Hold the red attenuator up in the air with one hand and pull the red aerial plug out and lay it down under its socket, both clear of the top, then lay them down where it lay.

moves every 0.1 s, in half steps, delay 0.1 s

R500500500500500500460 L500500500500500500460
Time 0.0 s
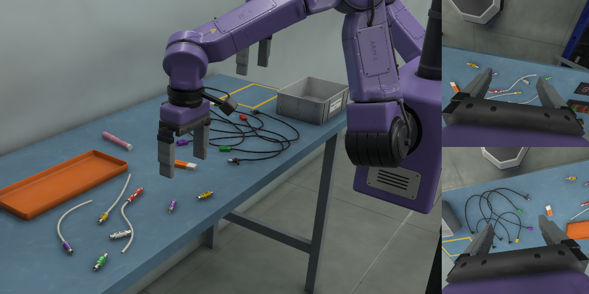C525 R530605597500600500444500417094e609558626 L494623491500600500444500417094e569537511

R498502495496504499460 L496504505500504500500
R491508488491508497460 L490510511498512499500
R476524466474524490476 L471528534494536498500
R454546439455542484500 L448550562491564497500
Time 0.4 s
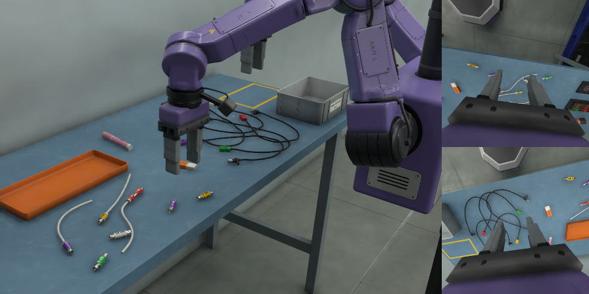C525 R530605597500600498443499418045e608559626 L494624491500600500443500418054e569537511

R432564411434562476500 L425572590487592495500
R413576394420574473500 L407588609485610495500e405548527
R404580384411580470500 L399596619485618495500e398562535
R401578381407584468500 L395598624484622496500e398576542
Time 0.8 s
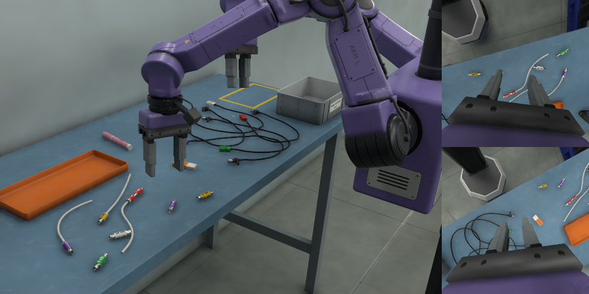C525 R520615583507593463419484444030e598571625 L481635505501600492411497455054e558541513

R406570389411580470500 L402592618486618497500e405582540
R412562402418574472500 L410584606488608498500
R431546426437558479500 L430564581490584498500
R453528453460540488500 L456542552494554500500
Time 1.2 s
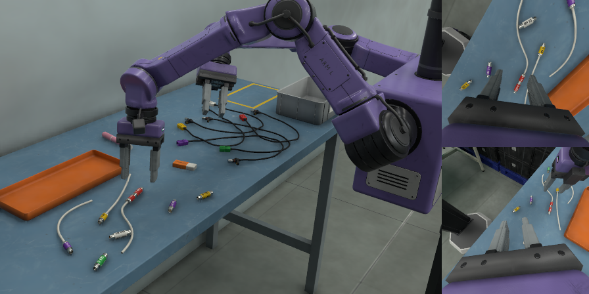C525 R507625567498569427402483486030e590592625 L468648521498599485401499511054e542554519

R475512476479522494500 L477520528497528501500
hold
hold
hold
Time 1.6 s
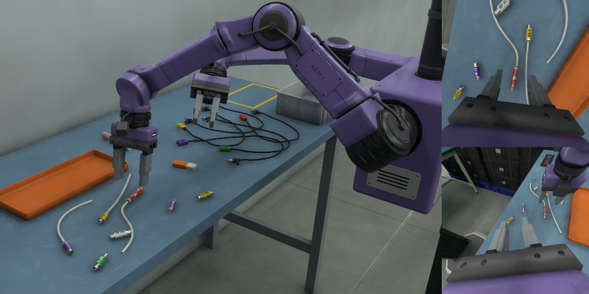C525 R501629561489555417401488506030e589600625 L462653528494598483406500534054e537560521

R500500500 L500502500500500500471
L500508500
L500518500
L499536502500502500500
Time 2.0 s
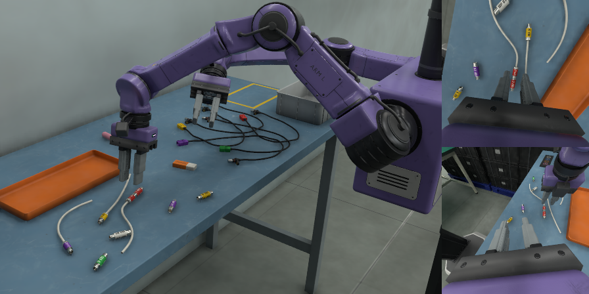C525 R501629561488555417401488506030e589600626 L462654528494598483406500534025e537560521

L497552501
L497558501
L498552499
L500538500
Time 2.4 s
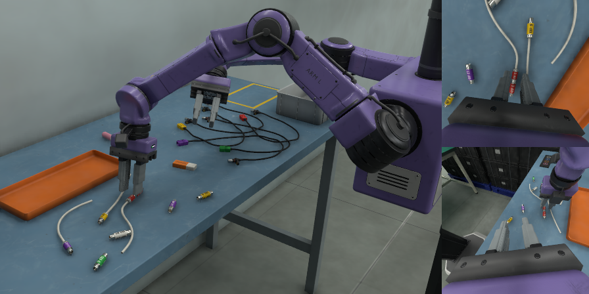C525 R501629561488555417401488506030e589600626 L461662528494598483406501535025e535563522

L502522501
L502510501
hold
hold
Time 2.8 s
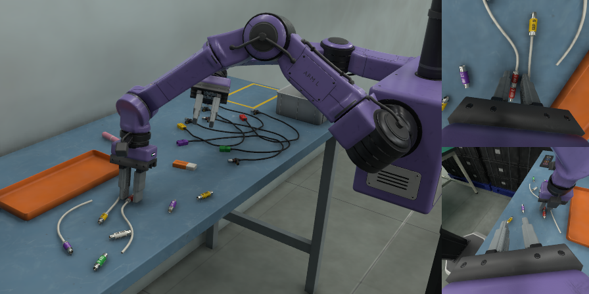C525 R501629561488555417401488506030e589600626 L461666528494598483406500535025e533565522

hold
L501500498500500500475
hold
hold
L500500500
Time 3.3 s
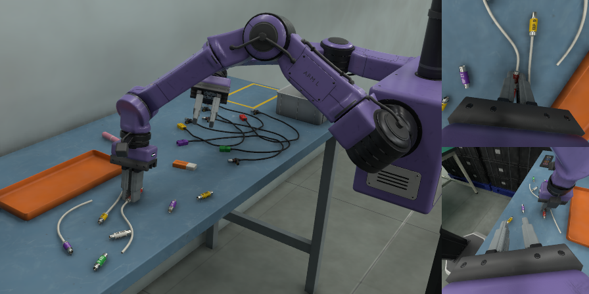C525 R501629561488555417401488506030e589600626 L461666528494598483406500535012e533565522

L500494500
L500482500
R496502499494504498500 L505460504501502503500
R491506497486514497500 L514436509503504503500
R479510492472526496500 L532414522505508508500
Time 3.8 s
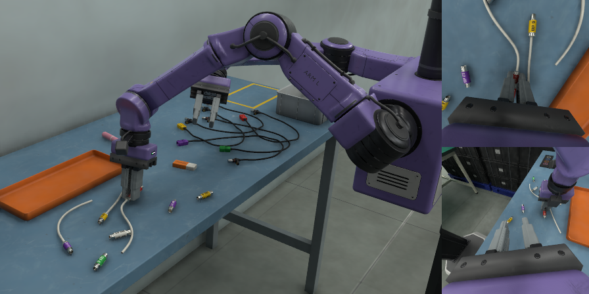C525 R500629561488555417401488506030e589600626 L461664528494598483406500535011e534564522

R470516489456542492500 L557400538510512512500e587416495
R459520489446552491500 L579398552513518517500
R455522490438558488500 L591404559516520521500
R458520493444552490500 L585422554514520520500
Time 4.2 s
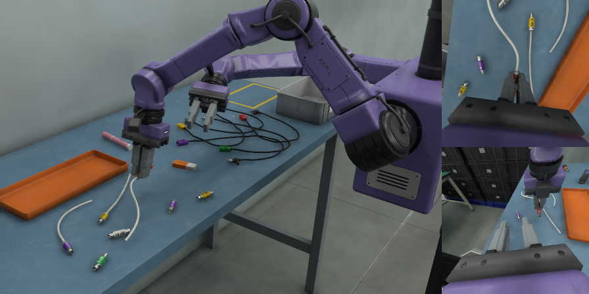C525 R496631559474539412404495526030e591609631 L468650533487598489409492540011e545552521

R467516497458542493500 L566444541512516515500
R479510499474526497500 L540466523
L521484512
R496502501494506500500 L507494505502502501500
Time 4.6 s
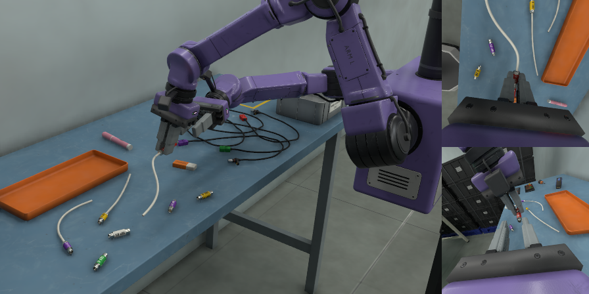C525 R491634558454518413413509548030e595621633 L480639540476597497414481548011e561542519

hold
hold
hold
R495502490
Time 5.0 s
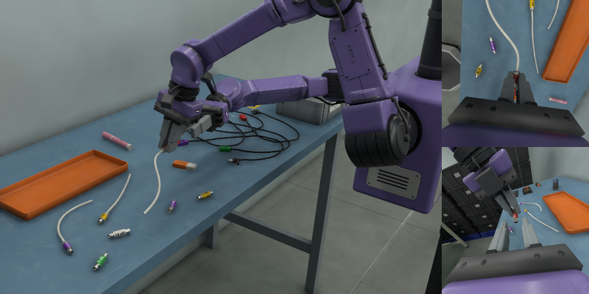C525 R490634558452516414414511550030e596623634 L481638541476597498415480548011e562542518

R489504479e487494483
R481506463
R474506454
R476508455
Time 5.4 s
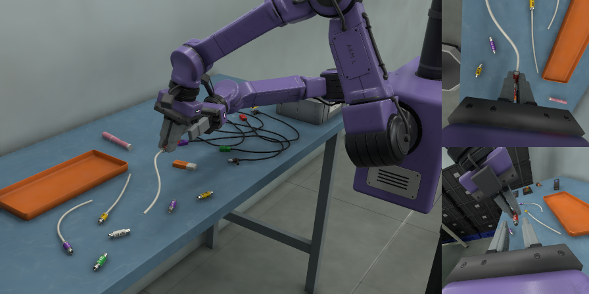C525 R488635555452516414414511550030e594622631 L481638541476597498415480548011e562542518

R480508463
R487504476
hold
hold
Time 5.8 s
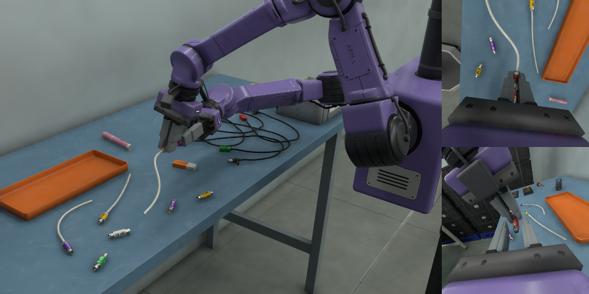C525 R485636549452516414414511550030e591623625 L481638541476597498415480548011e562542518

hold
R500500500
hold
R500500500500500500470
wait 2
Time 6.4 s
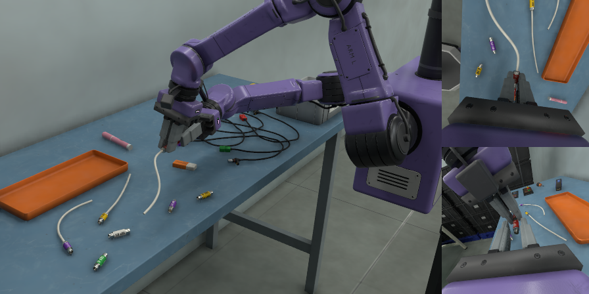C525 R485636548452516414414511550012e590623624 L481638541476597498415480548011e562542518

hold
L499500497
L495500490
L489500479
L481500465
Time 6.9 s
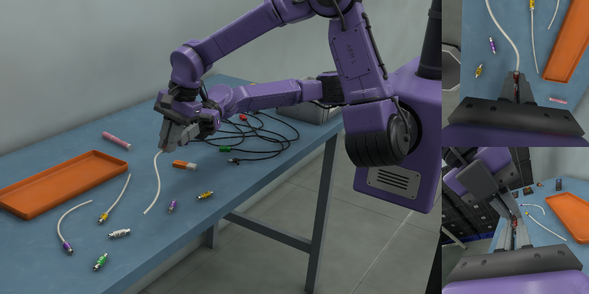C525 R485636548452516414414511550011e590623624 L480638540476597498415480548011e562542518

L475502457
L473502458
L484502473
L492500486
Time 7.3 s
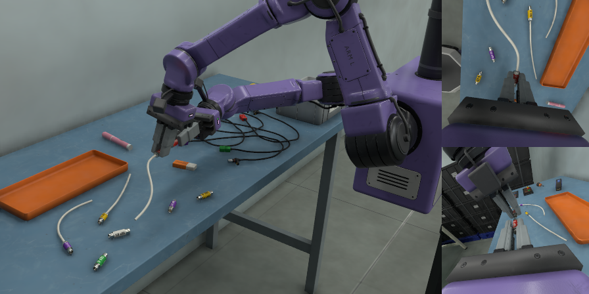C525 R485636548452516414414511550011e590623624 L477638534476597498415480548011e559541515

hold
hold
hold
hold
L493508495499496497500
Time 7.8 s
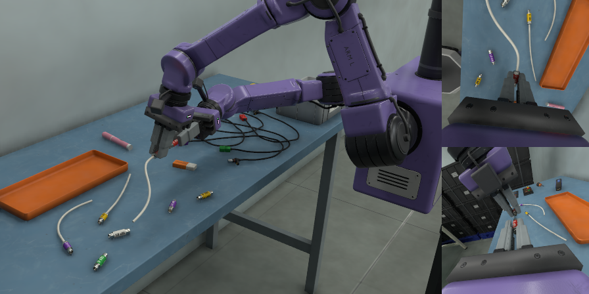C525 R485636549452516414414511550011e590623624 L476638533476597498415480548011e558541514

L484520490496492494500
L469542480491486488500
L454560475489480483500
L445576469486476480500
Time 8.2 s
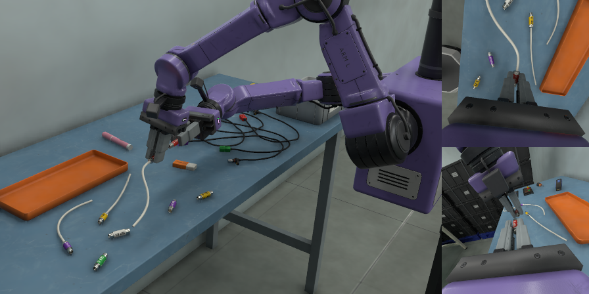C525 R485636548452516414414511550011e590623624 L474642531480598494412485545011e555543516

L444584467484474479500
L453584472487478484500e421582531
L465578479489484490500
L481568487493490495500
